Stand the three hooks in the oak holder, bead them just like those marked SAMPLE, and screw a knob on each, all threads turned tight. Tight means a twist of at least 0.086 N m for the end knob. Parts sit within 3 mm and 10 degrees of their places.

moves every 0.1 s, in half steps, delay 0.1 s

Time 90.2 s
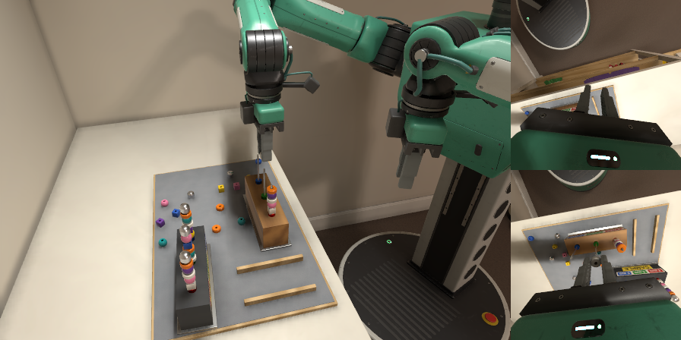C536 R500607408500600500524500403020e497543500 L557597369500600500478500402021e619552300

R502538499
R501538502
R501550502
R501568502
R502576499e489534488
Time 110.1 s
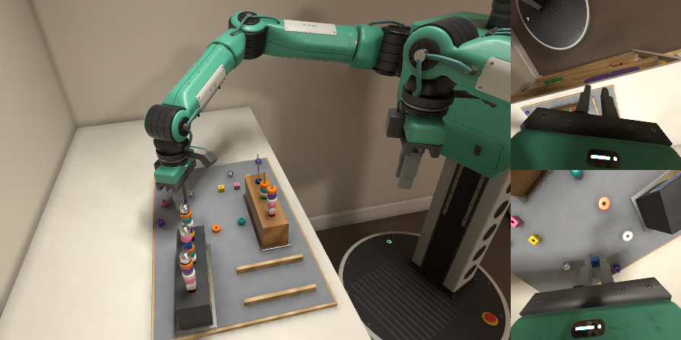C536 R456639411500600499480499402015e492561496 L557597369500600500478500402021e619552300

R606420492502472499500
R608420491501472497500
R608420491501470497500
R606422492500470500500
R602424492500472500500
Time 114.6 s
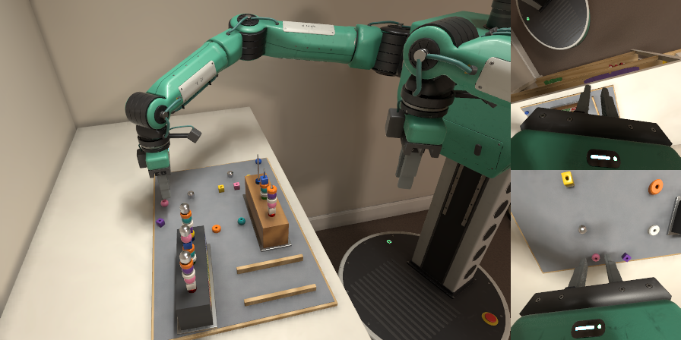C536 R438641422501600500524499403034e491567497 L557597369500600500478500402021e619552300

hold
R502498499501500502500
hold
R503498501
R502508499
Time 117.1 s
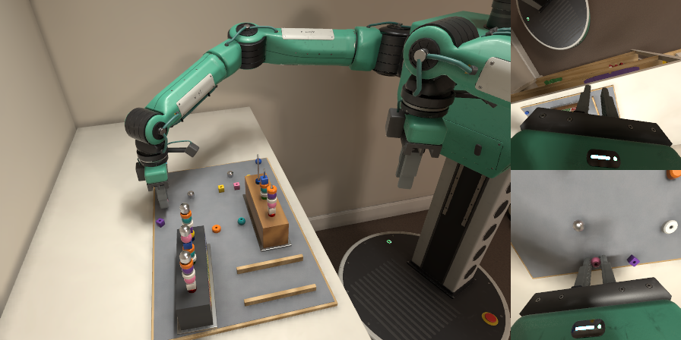C536 R437648421500600500524500403019e491572494 L557597369500600500478500402021e619552300

R585438480
R597434478
R603434477
R607432476
R607432476
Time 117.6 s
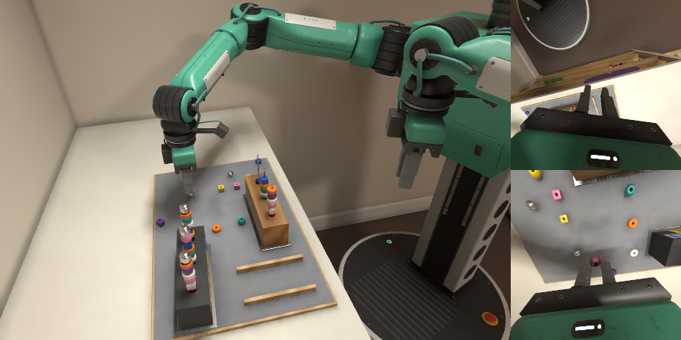C536 R460632416499600500524500403019e493558502 L557597369500600500478500402021e619552300

R605432476
R605434476e511458494
R607432476e512454489
R601436477e510460485
R593442479499500498500e510466484
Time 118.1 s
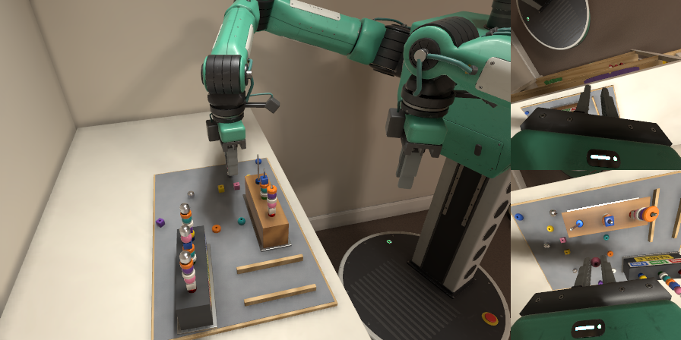C536 R487615410499600500524500403019e496547502 L557597369500600500478500402021e619552300

R569462484
R545484490
R520498496
R508500498
hold
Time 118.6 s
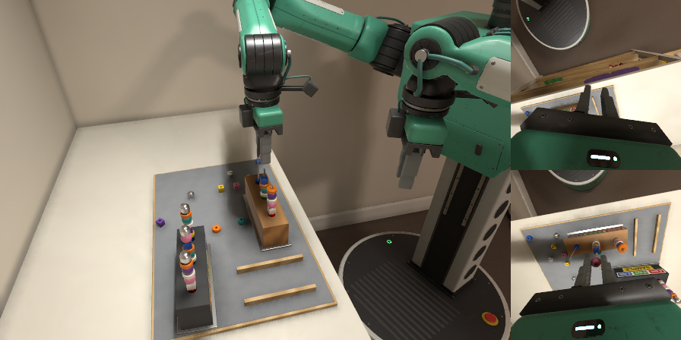C536 R500609407500600500524500403019e497543500 L557597369500600500478500402021e619552300

hold
R503510501
R503522501
R503530501
R503532501
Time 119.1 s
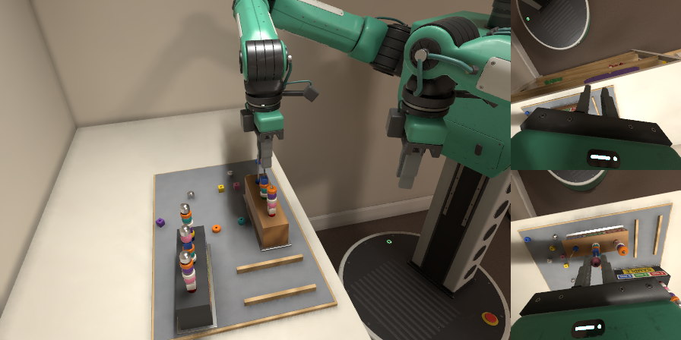C536 R500613407500600500524500403019e496545500 L557597369500600500478500402021e619552300

R503534501
R501532502
R501522502
hold
hold
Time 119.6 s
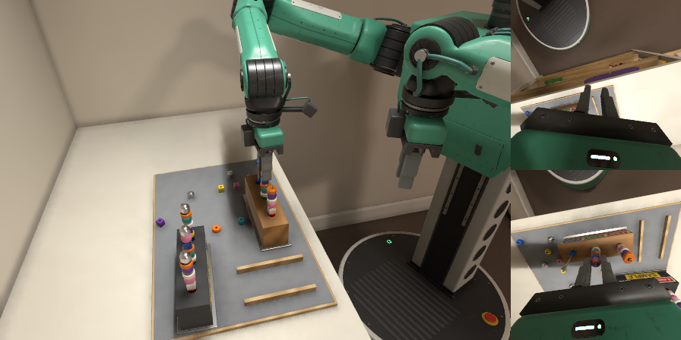C536 R500619407500600500524500403019e495548499 L557597369500600500478500402021e619552300

hold
R502498499500500500513
hold
hold
R501498502
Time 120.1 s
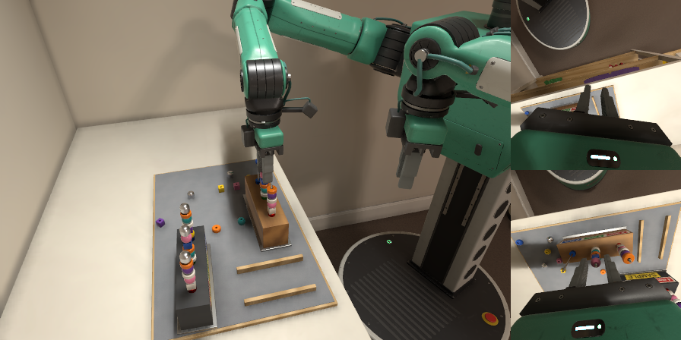C536 R500619407500600500524500403032e495548499 L557597369500600500478500402021e619552300

R502488504
R502470504e505484502
R496452522e509478522
R489438556500500500503e513480554
R477444593e516492591
R471460621e520508616
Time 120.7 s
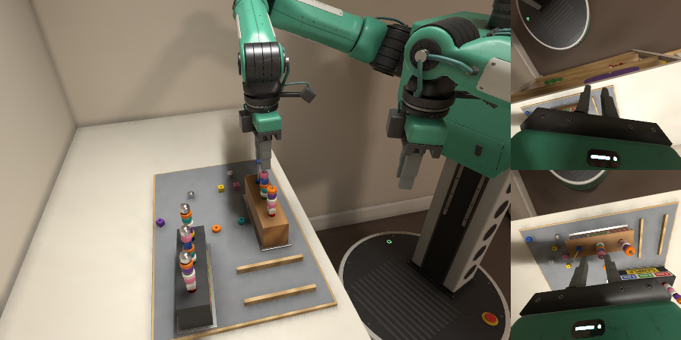C536 R498609415500600500524500403035e498544511 L557597368500600500478500402021e619552300

R468492632e524526623
R468524628501500502500e526540615
R475566603e521550591
R484602565e506554551
R493622529e493548513
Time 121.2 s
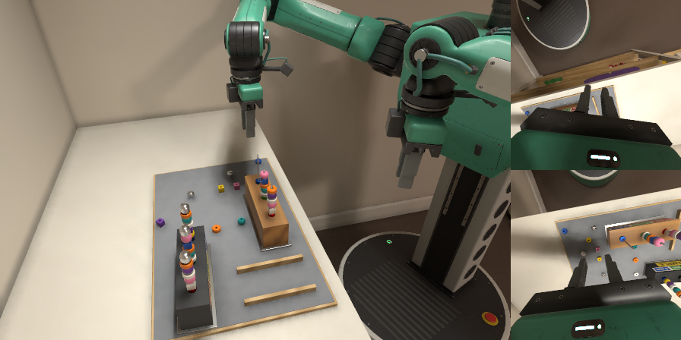C536 R490615444500600499524499403035e503554537 L557596369500600500478500402021e619552300

R498628510e486548496
R501606502e485538485
R503574501e489524488
R503538501
hold
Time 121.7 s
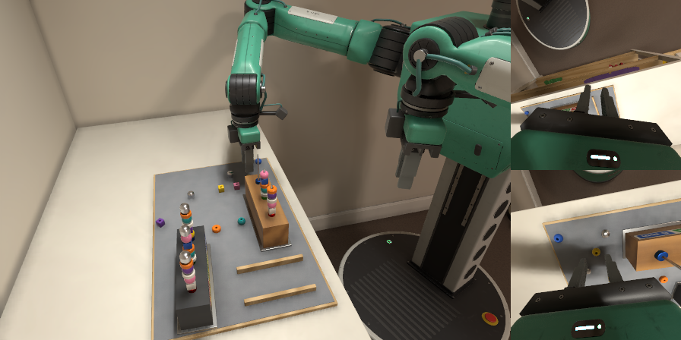C536 R489641447500600500524500403035e501562536 L557597369500600500478500402021e619552300

hold
R502498499
hold
hold
R504512498
R504528498
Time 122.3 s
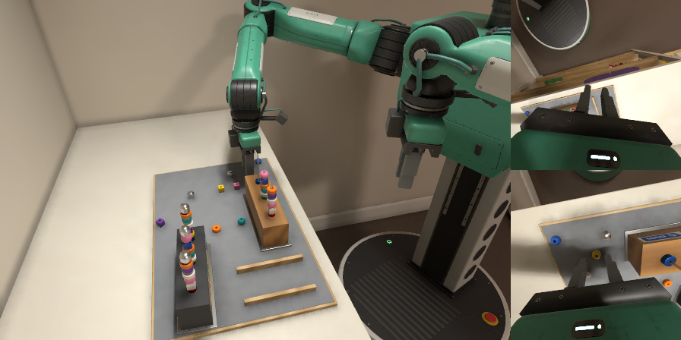C536 R489644446500600500524500403035e501563536 L557597369500600500478500402021e619552300

R504534498
R502530499
R503518501
hold
hold
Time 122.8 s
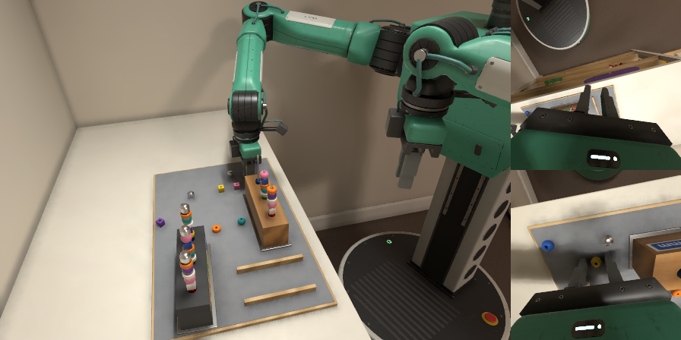C536 R490651446500600500524500403035e500566534 L557597369500600500478500402021e619552300

R502498499500500500480
R502498499
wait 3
R503498501500500500496
hold
hold
R502482499
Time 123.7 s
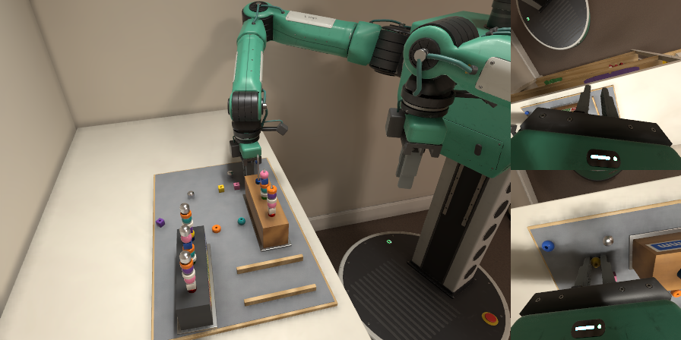C536 R490651446500600500524500403019e500566534 L557597369500600500478500402021e619552300

R502464499
R502432499
R504408495e508464503
R508388485e506456495
R511382469e500450475
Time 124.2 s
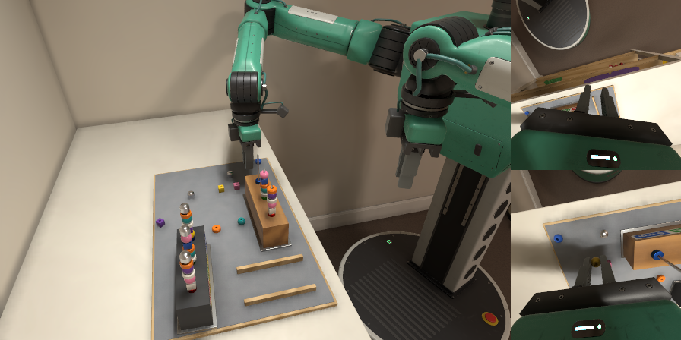C536 R490635446500600500524500403019e501562536 L557597369500600500478500402021e619552300

R517390446
R524406424
R527424414
R525440415e487460419
R519468441e493472438
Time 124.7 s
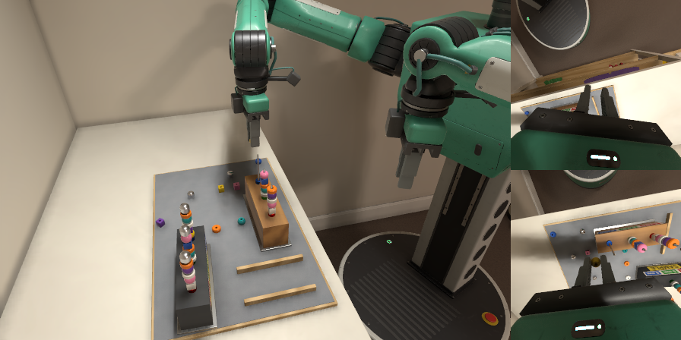C536 R495610427500600500524500403019e499547519 L557597369500600500478500402021e619552300

R512490467
R505500488
R504502498
hold
hold
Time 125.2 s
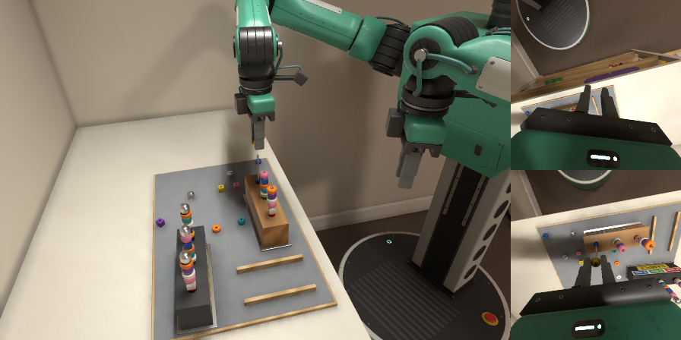C536 R497609422500600500524500403019e499545515 L557597369500600500478500402021e619552300

R502510499
R501522497
R501530497
R500534500
R501550502
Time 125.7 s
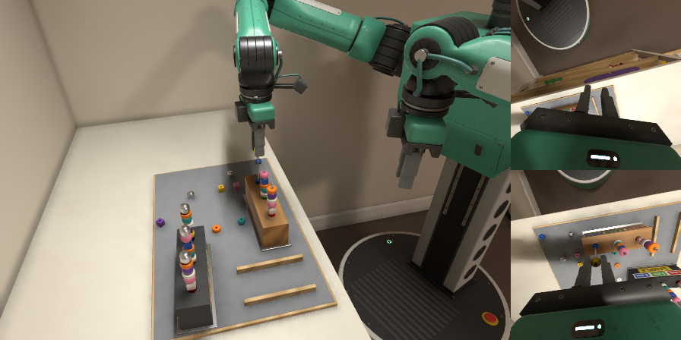C536 R497614422500600500524500403019e498547514 L557597369500600500478500402021e619552300

R503568501
R503578501e489530488
R502572499e490526489
R503544501 L503498501
hold
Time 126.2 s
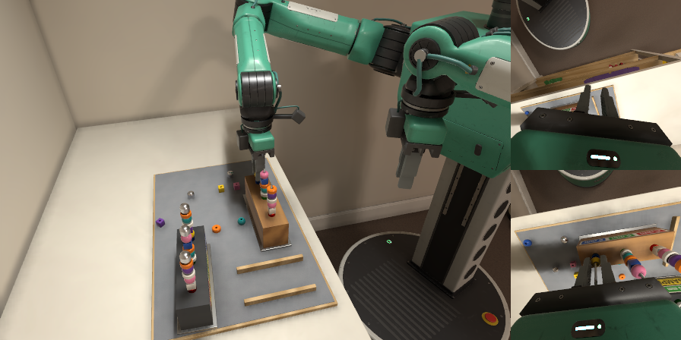C536 R497632422500600500524500403019e495555512 L557597369500600500478500402021e619552300

hold
hold
hold
R500500500
R500500500500500500514
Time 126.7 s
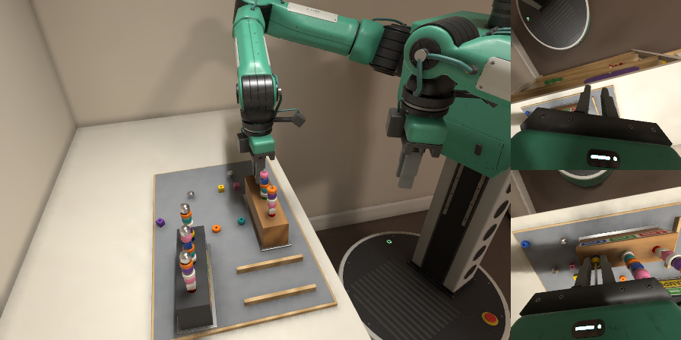C536 R497632422500600500524500403019e495555512 L557597369500600500478500402021e619552300

R503498501
hold
hold
hold
R500484500
R495470498500502500497
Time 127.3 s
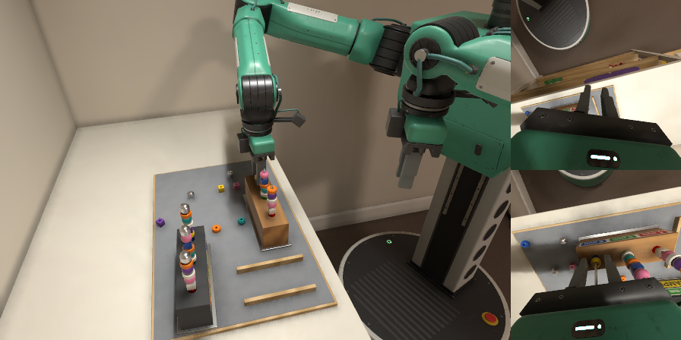C536 R497631422500600500524500403033e495554512 L557597369500600500478500402021e619552300

R470462491500512500500
R439466482500524500500
R407490474500532500500e495498464
R390518467500538500500
R385536466500540500500
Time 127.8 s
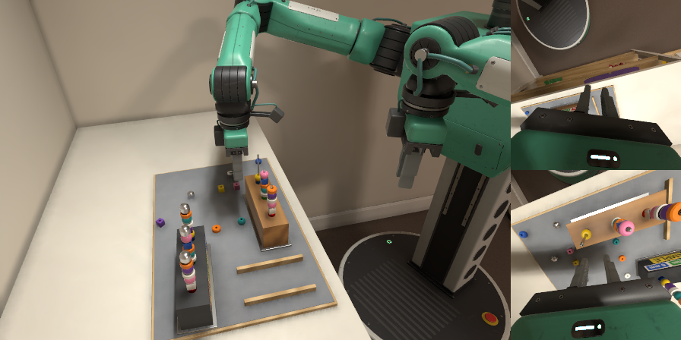C536 R479627416501600500503500400030e494554506 L557597369500600500478500402021e619552300

R383540466498542501500
R384538468499542503500
R384536468499542503500
R388536468501540502500e496542407
R402534472501536502500e501544407
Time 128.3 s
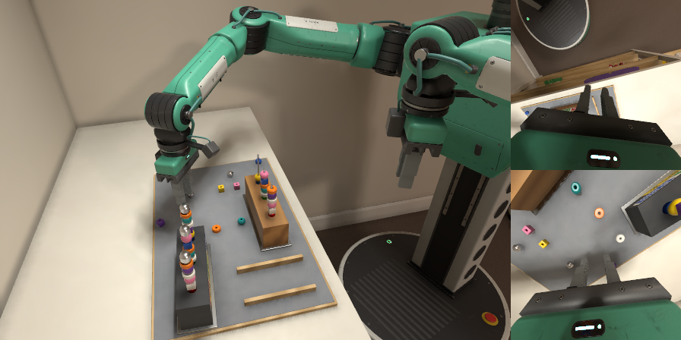C536 R451636408501600500469500405030e492562492 L557597369500600500478500402021e619552301

R431530480499526503500e503538428
R460528489499514503500
R485516497499506503500
hold
hold
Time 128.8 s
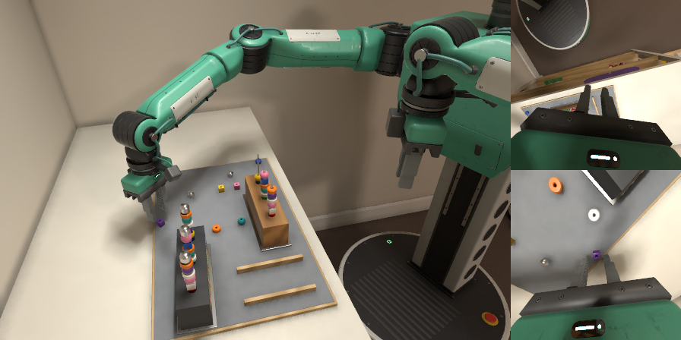C536 R438643404500600500453500411030e493569477 L557597369500600500478500402021e619552300

R502512499501506502500
R501528497500510500500
R502536499500508500500
R501532502
R503518501
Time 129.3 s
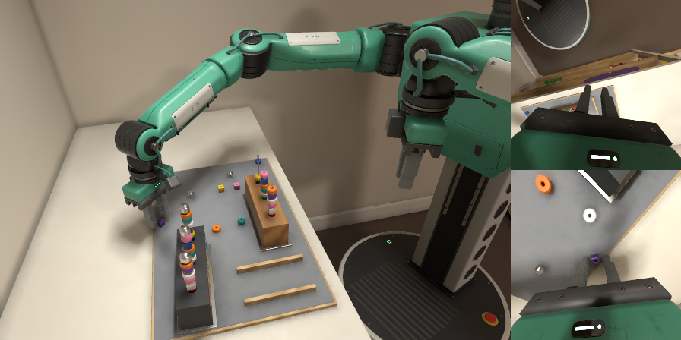C536 R437649403500600500449500414030e493572476 L557597369500600500478500402021e619552300

hold
hold
R503498501500500500482
hold
hold
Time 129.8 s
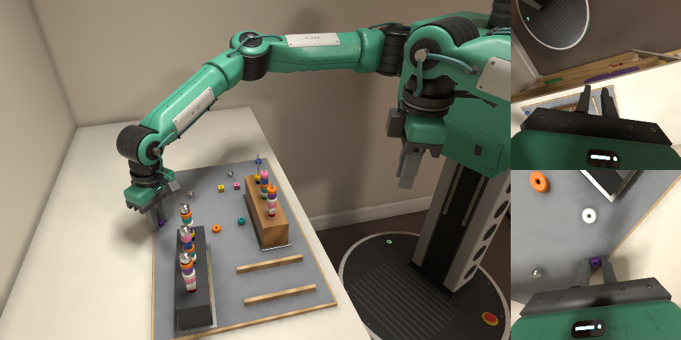C536 R437650403500600500449500414015e493573476 L557597369500600500478500402021e619552300

hold
hold
R501498502498500501495
hold
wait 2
R508480503500498500500
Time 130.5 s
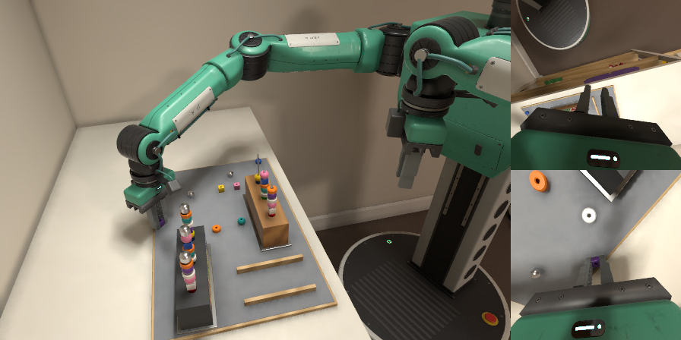C536 R437650403500600500449500414015e493573476 L557597369500600500478500402021e619552300

R519462506500494500500
R548442513500484500500
R580434523500472500500
R600426531500464500500e503440580
R611424535502460499500e508442575
